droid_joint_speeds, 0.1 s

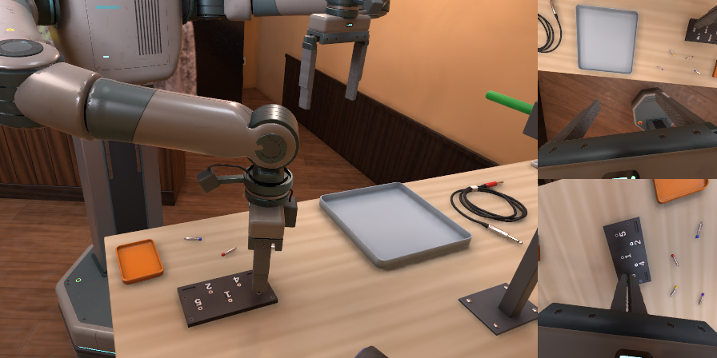R joints 81 9 -90 60 -97 85 -3, 731 -36 35, -1 0 -100, -81 59 0, 5. L joints 95 51 -79 114 99 -102 65, 538 272 246, 0 0 -100, 0 -100 0, 128. Torso joints 682. Camera 1105 -337 499, -68 55 -49, 60 80 7

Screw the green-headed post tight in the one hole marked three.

[-0.02, 0.01, 0.03, 0.08, -0.12, 0.02, 2.19, 1.00, 0.00, 0.00, 0.00, 0.00, 0.00, 0.00, 0.00, 0.00, 0.000]
